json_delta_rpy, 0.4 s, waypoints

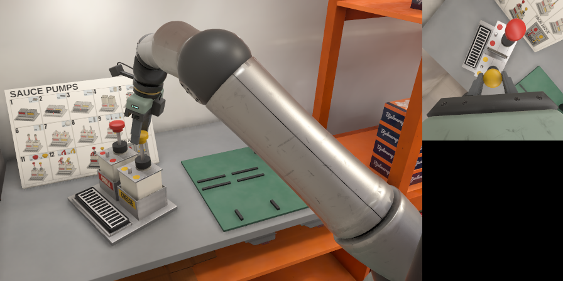R 647 249 1027, 16 20 -97, 79 -62 0, 40. Camera -176 382 1458, 81 -32 -48, -37 -93 -1

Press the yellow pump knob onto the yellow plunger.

{"arm": {"position": {"x": 0.0, "y": 0.0, "z": -3.0}, "grip": 0.27}}
